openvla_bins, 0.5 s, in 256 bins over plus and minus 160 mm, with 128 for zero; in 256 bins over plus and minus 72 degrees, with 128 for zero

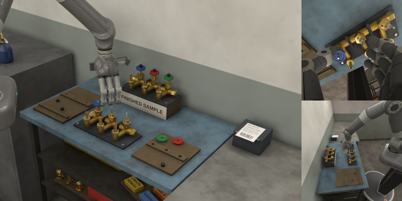R -179 -19 1657, 1 91 42, 33 40 -86, 66, tips 0 -46 176, 30 43 178, 0 43 178, -30 43 178. Base. Camera 917, 2 -88 -48

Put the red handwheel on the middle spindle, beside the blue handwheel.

209 148 94 128 152 141 111 128 128 128 128 128 128 128 128 128 128 128 128 128 128 128
